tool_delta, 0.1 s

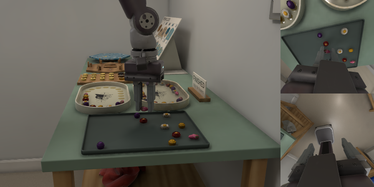R -295 70 247, 0 100 0, -45 0 -89, 94. L 11 248 717, 1 100 0, 96 -1 -27, 23. Base. Camera 304, 0 28 96, 100 1 0

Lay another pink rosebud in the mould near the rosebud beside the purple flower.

R500500500500500500500 L529480500501501519499
